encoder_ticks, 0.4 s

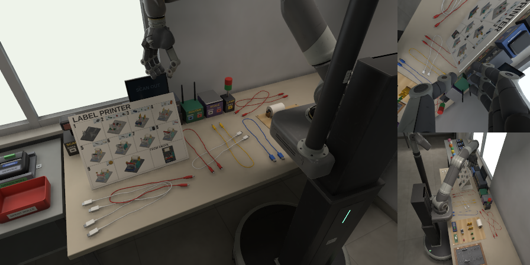R joints -39 32 22 72 -40 93 -13, 437 497 371, 0 0 -100, 71 71 0, 29, tips 0 -27 175, 30 25 178, 0 25 178, -30 25 178. Torso joints 796. Base. Camera -495 663 816, 74 -24 -63, -33 -94 -2
1606,2412,2299,2867,1595,3111,1902,29,0,-27,175,30,25,178,0,25,178,-30,25,178,796,0,0,2048

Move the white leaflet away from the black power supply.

1605,2408,2299,2870,1595,3110,1904,30,0,-27,176,30,25,178,0,25,178,-30,25,178,796,62,2,2100
